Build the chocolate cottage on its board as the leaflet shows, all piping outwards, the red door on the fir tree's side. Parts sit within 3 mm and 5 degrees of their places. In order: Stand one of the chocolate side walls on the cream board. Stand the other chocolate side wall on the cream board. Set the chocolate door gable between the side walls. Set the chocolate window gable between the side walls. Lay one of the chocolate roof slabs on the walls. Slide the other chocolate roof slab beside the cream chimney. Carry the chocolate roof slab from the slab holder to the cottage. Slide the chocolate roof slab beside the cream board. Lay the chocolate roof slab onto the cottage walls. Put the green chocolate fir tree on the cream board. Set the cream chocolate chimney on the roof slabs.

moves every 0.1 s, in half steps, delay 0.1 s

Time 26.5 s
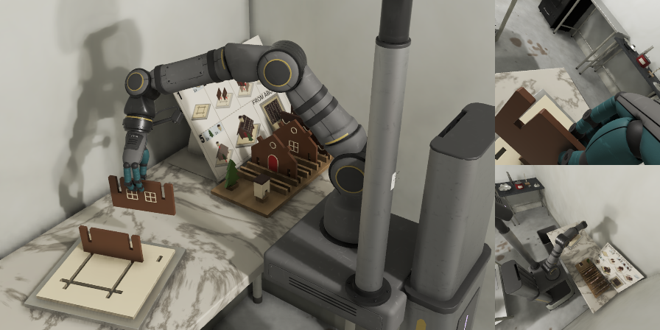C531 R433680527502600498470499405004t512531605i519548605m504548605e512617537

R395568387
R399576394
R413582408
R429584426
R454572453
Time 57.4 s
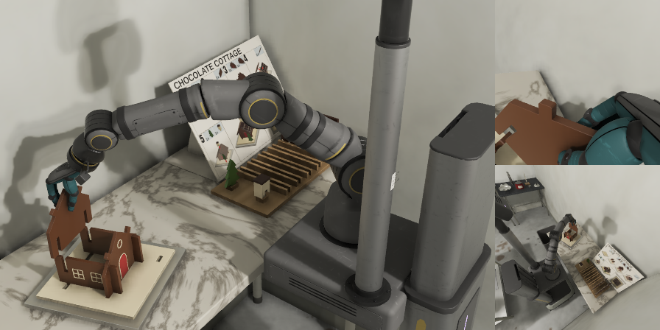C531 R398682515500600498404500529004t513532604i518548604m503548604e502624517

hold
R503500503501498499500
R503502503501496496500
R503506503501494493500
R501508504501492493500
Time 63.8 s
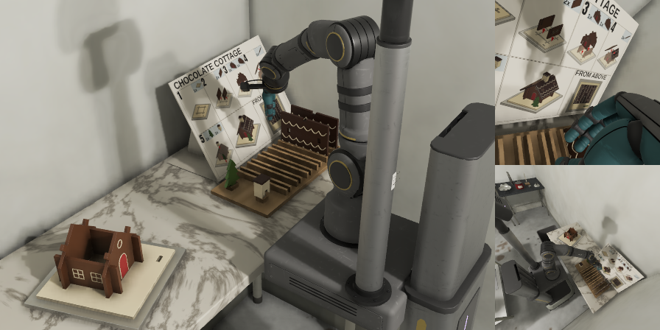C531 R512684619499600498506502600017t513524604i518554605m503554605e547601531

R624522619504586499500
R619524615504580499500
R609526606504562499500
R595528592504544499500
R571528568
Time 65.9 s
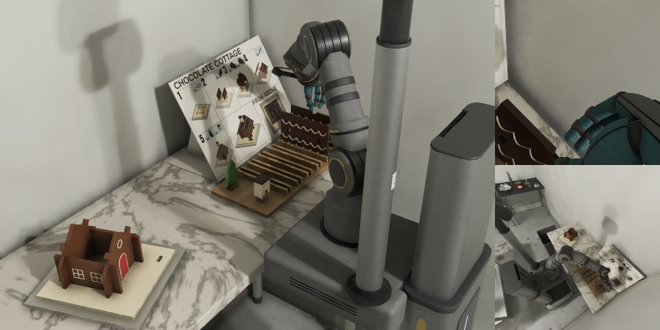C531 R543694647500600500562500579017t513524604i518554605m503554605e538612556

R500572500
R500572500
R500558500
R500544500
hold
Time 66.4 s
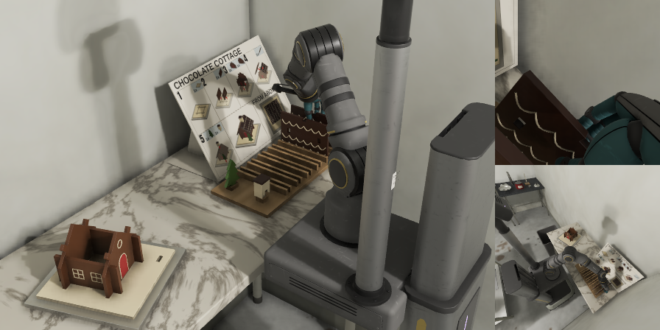C531 R543706647500600500562500579017t513524604i518554605m503554605e534616560

hold
hold
hold
Rt500505500i500494500m500494500
Rt500507500
hold
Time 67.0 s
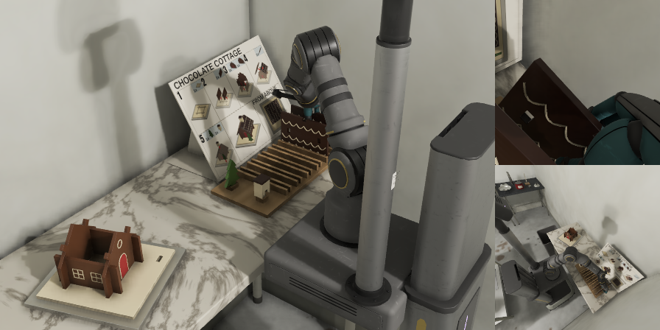C531 R543710647500600500562500579015t513525604i518553605m503553605e533617561

hold
Rt500503501i499499500
Rt500504501i499498500m501498500
Rt500506500i499497500m501497500
Rt500507499i499496499m501496500
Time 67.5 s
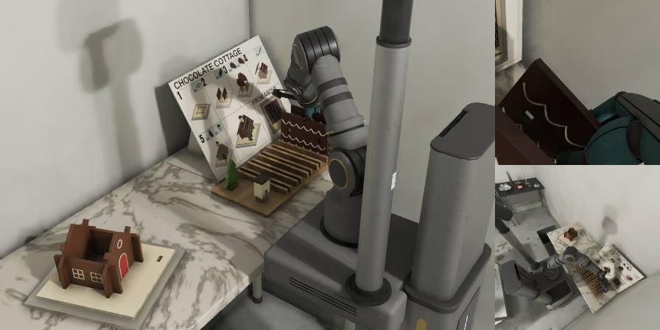C531 R543710647500600500562500579006t513530605i518549606m503549605e533617561

R500502500t500508497i500495498m500495499
Rt499502498i500496498m500495498
Rt498498498i501497498m499495496
hold
Rt499504499i500502501m500502500
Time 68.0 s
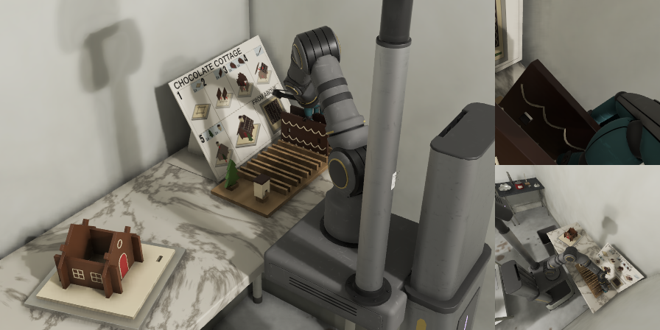C531 R543710647500600500562500579005t512528605i518546604m503546604e533617561

Rt500509499i500504502m501505502
R500492500t501513499m502507503
R499480501t501513498i499502501
R499460501i499499500m501501501
R499434501t501507497i499495499m499496499
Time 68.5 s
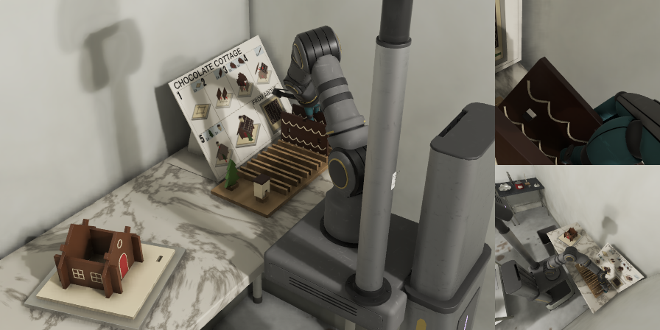C531 R543709647500600500562500579005t512536605i518553607m505554607e533617561

R499406499
R497378494
R484362482499488501500
R468354464493470504500
R447368440489448506500
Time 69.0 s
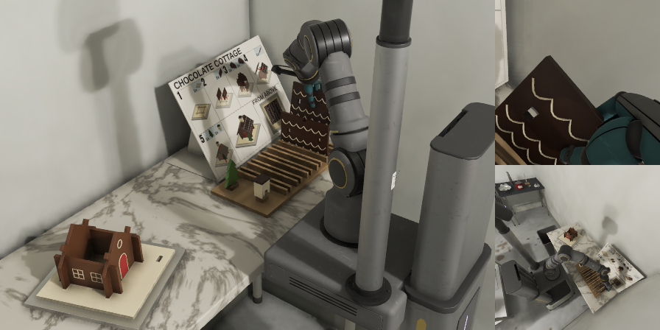C531 R542689646499600500560501580004t512535604i517552607m504552607e538611554

R429392418483428509500
R413420403479416507500
R403446393477410506500
R395468387477408503500
R393488383476406502500
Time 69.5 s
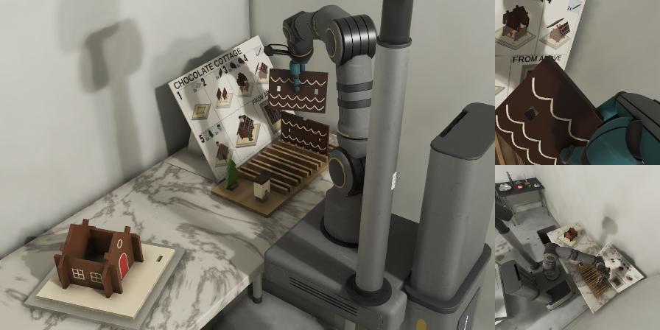C531 R527671629498599487515513598004t512535604i517552607m504552607e547602537

R392502382476406499500
R392512382474406495500
R390520383476408493500
R390528383477408489500
R392536382479408488500
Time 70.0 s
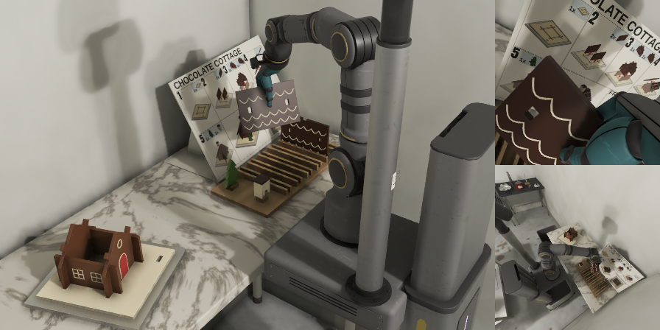C531 R506671606513596475457528586004t512535604i517552607m504552607e549601529

R392544382480408486500
R399550389483418486500
R409554398487436488500
R429552421491458492500
R452548446496476496500
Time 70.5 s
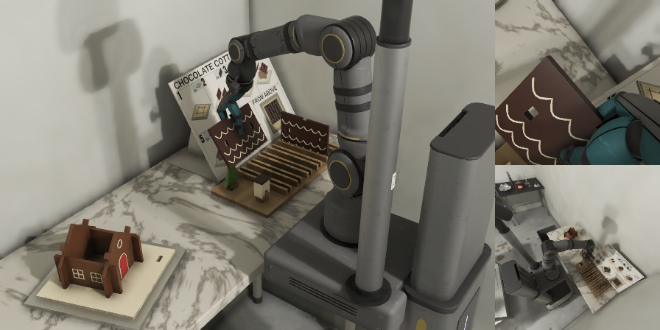C531 R487680585535591478422542548004t512535604i517552607m504552607e544601531

R474536469
hold
hold
hold
hold
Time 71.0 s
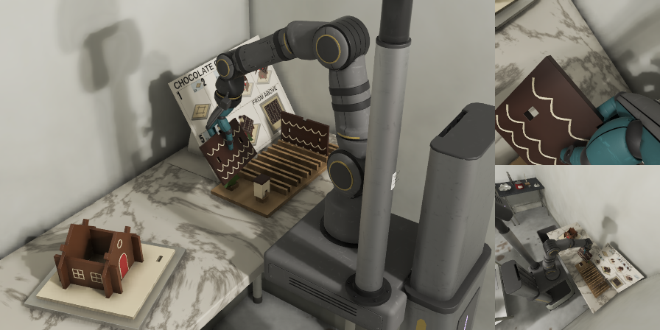C531 R482686579538590479420543541004t512535604i517552607m504552607e541602533

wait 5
B499504500
B496515499
R500498500 B492530498
R499498496 B488544497
B485553497
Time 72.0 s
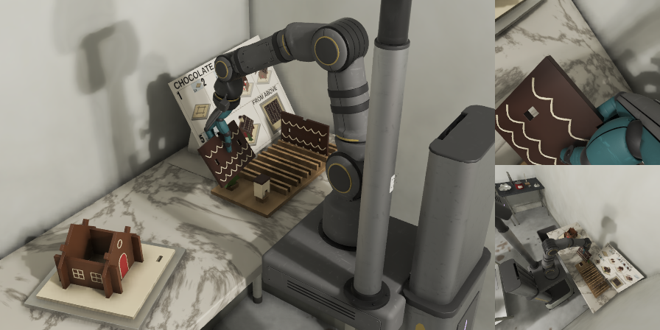C531 R481686575537590479420543541004t512535604i517552607m504552607e539602528

B484557497
B485555497
B487548497
B490535498
B494519499
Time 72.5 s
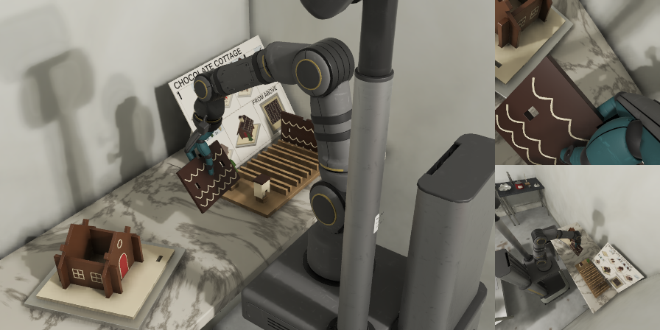C531 R471686550537590479420543542004t512535604i517552607m504552607e529602503

hold
hold
hold
hold
hold
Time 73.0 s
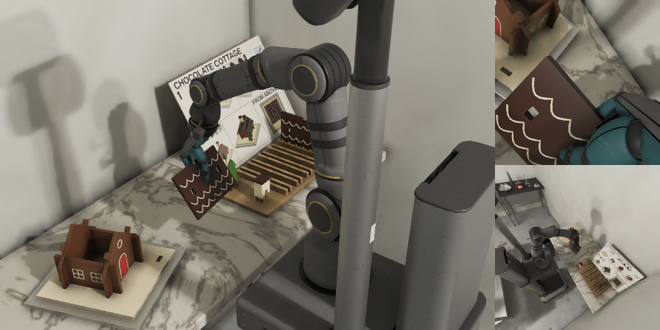C531 R469686546537590479420543542004t512535604i517552607m504552607e527602498

hold
R493492499500498500500
R482484496499494499500
R459482488497478494500
R439486483496460490500
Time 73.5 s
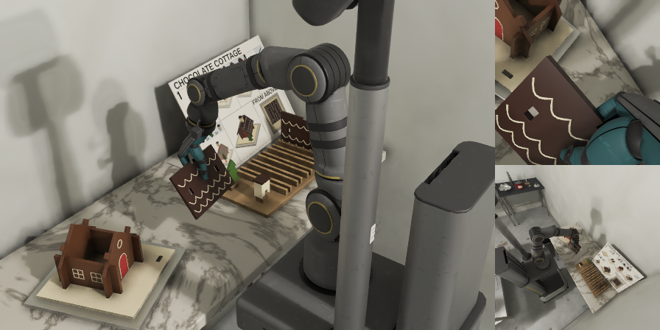C531 R468685545538590479420543541004t512535604i517552607m504552607e527602498

R423494476495440485500
R416500472495426482500
R415506470497418480500
R415508468498414479500
R415512468501414479500
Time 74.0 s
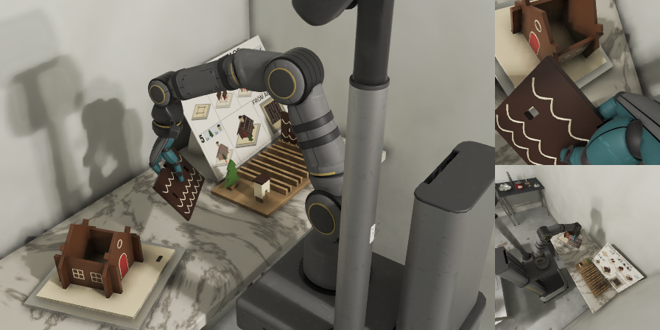C531 R455684541552585493415552509004t512535604i517552607m504552607e517607506

R417514468504414479500
R419516466505414480500
R420518465508412480500
R422520463510412481500
R423520465514412483500
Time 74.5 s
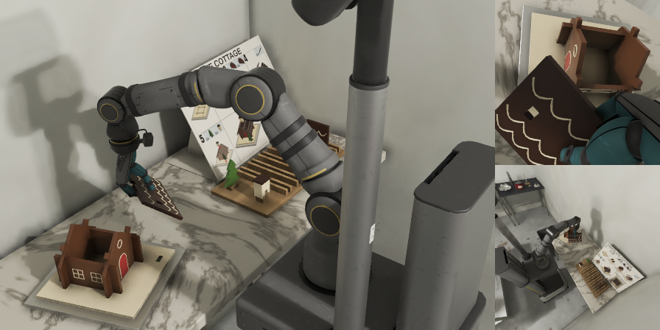C531 R437687536557576532436565460004t513535604i517552607m504552607e501617511

R424522463515414484500
R427524463518416487500
R430528460515422490500
R434532462515434493500
R450530466510454496500
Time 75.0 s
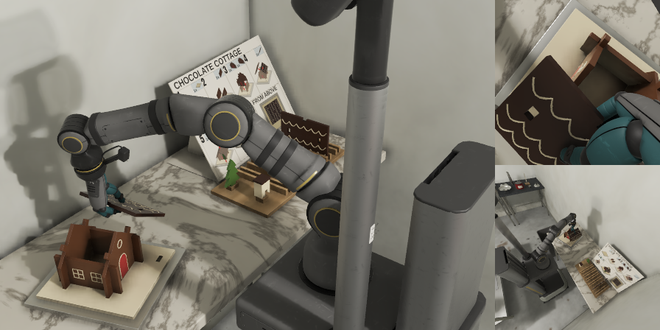C531 R423691530538567564469574441004t513535604i517552607m504552607e487629507

R466528472
R484518482
hold
hold
hold
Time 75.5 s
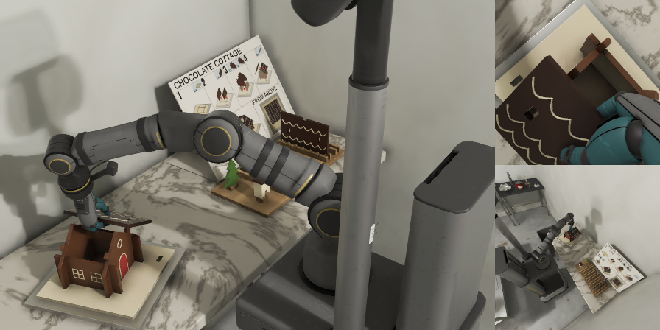C531 R415696525526563573483578439004t513535604i517552607m504552607e482635503

hold
R501498501494498503500
R501496501489496503500
R501496501483494503500
R503494503482494505500
R503494503480494503500
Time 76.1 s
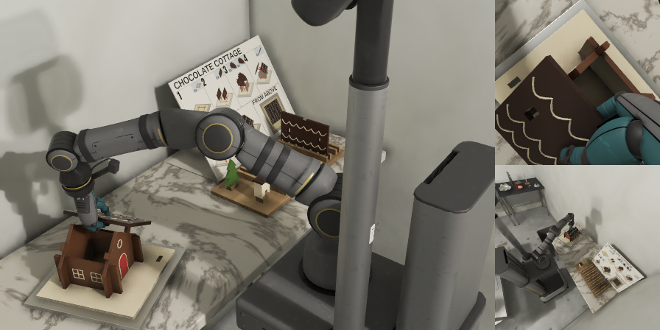C531 R415696525523567570483574435004t513535604i517552607m504552607e483634504

R503496503482496505500
R501500499
R500504497493498502500
R498508493
R498510493
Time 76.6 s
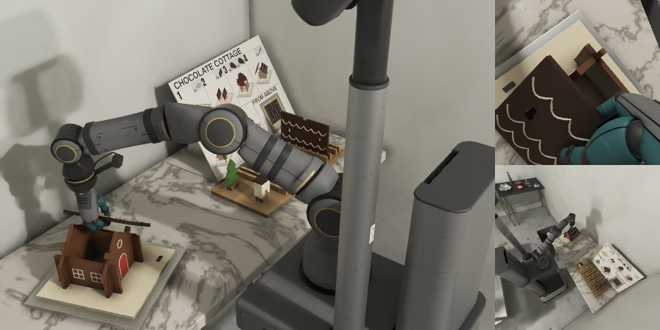C531 R415696525520574564483567428004t513535604i517552607m504552607e485633507

R498512490
R498512490
R498514487
R498512490
R498508493t498494500
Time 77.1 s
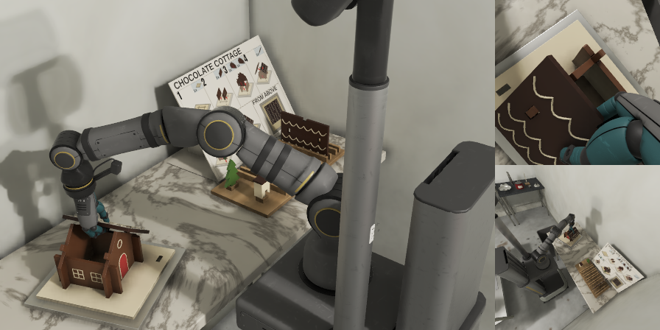C531 R415699522520574564483567428004t513535604i517552607m504552607e484634506

Rt498491500
Rt497490500
Rt498495500
Rt500502500
Rt501505500
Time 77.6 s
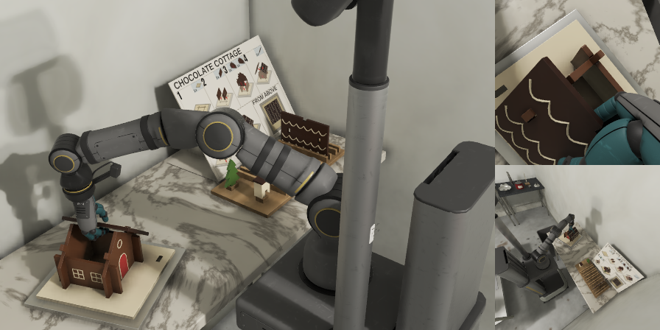C531 R414700522520574564483567428011t510526604i517550607m504550606e483635506

R501500501t501505500
R501500499504500499500i499497499
R501502499507500498500
R500502497508500497500t501503500
R500502497507500498500t501504500
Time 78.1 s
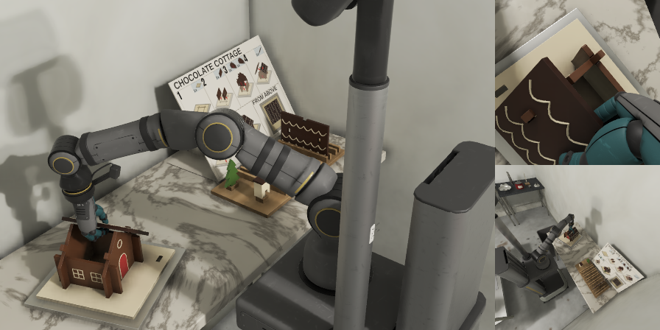C531 R414700521520573566484569429006t511530605i516549606m504549606e483635505

Rt502505499
R501500499503500500500t502506499m500499500
Rt502506498
Rt502506497m500498499
R501500501
Rt501500500i500498499
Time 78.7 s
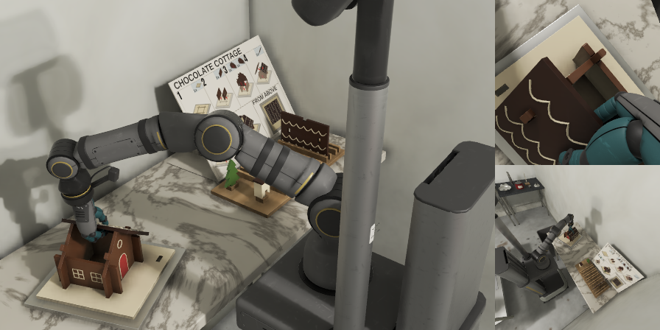C531 R414700521521571568484571431005t512532604i516549606m504549606e483635504

Rt500500501i500499500m500500501
Ri500501500m500501500
R501498501t500499500i500502500m500502500
R500498500i500503500m500503500
R498494493507502501500t500498499i500503500m500504500
R495486485510504504500t500495500i500505500m500506500
R492474473503506506500t501494500m500504500
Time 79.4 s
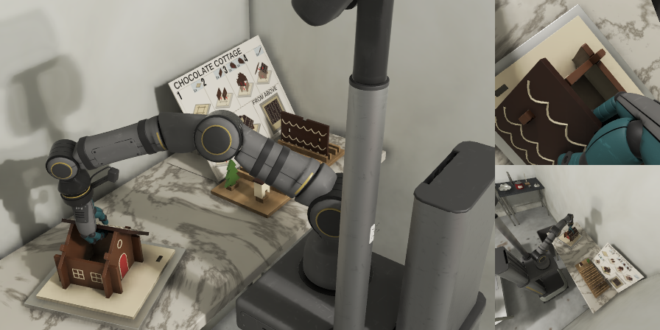C531 R414700521521570568484572432011t512529605i516552606m504553606e482635504

R491464466487508510500i501502499m500502499
R488454458462506516500m500500499
R489446456442504519500m500499499
R489438459437500520500i501500500
R492430470444500518500
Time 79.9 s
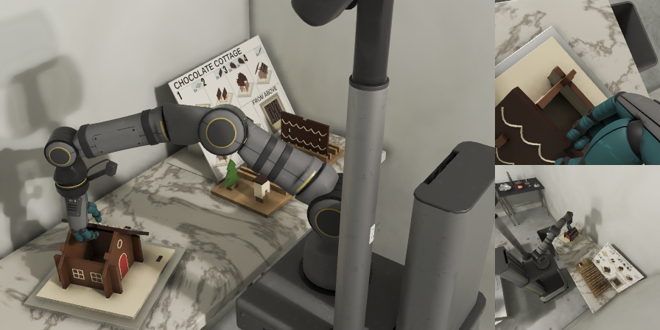C531 R412693513517582555475557422019t513524605i517555605m504555605e484632504

R510424493461502512500
R533422518478508509500
R569430550487522504500
R598446577493540502500
R615462594493560502500
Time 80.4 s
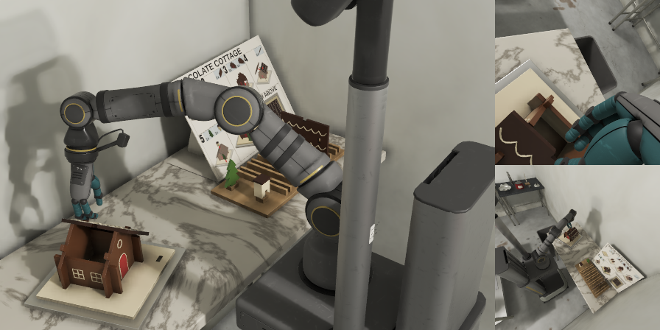C531 R416680513512593535467537413019t513524605i518555605m504555605e492625511

R619474601492576503500
R616484601492586506500
R614490601492592506500
R612496603493594507500
R609498603493594507500
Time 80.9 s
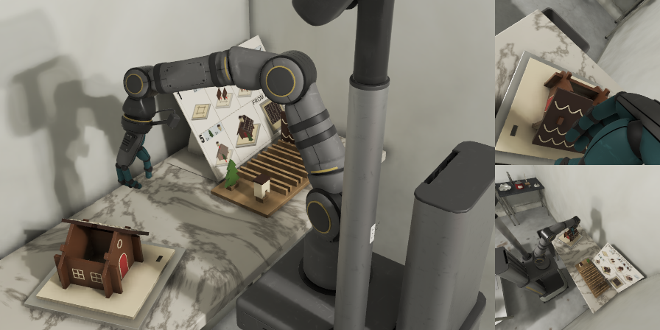C531 R439675531523595520426531440019t513524605i518555605m504555605e515609511

R608500604494594509500
R607502606497594509500
R608504607499594510500
R608506607499594510500
R607506608502594510500
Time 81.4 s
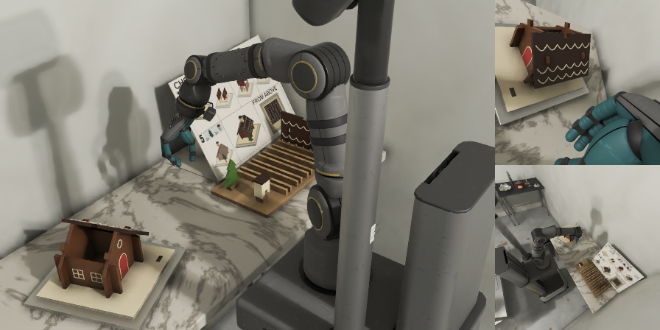C531 R461676551524597501403524496019t513524605i518555605m504555605e528603503

R605508607502594510500
R604508608504594510500
R604510608504594510500
R602512610506594508500
R601512609507594507500
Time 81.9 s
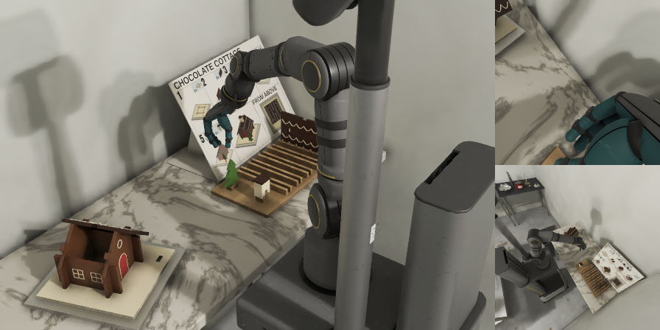C531 R481677571514599490419517556019t513524605i518555605m504555605e532602499

R600514610509594506500
R600514610510594504500
R597516613510594504500
R594516613511594503500
R591518613513594501500
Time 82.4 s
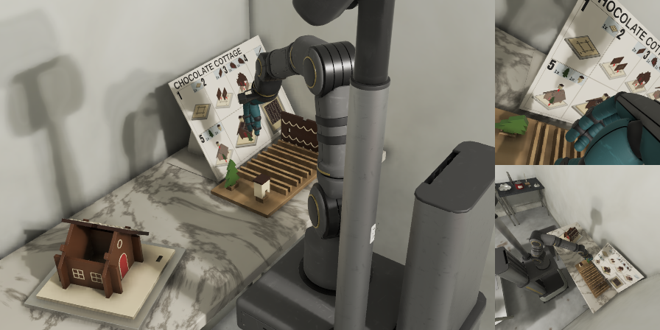C531 R501680592503599489468511594019t513524605i518555605m504555605e533603503

R591520613511594500500
R590520614511594497500
R587522617511592497500
R588524621511586494500e459564597
R589528627511578494500e467580607
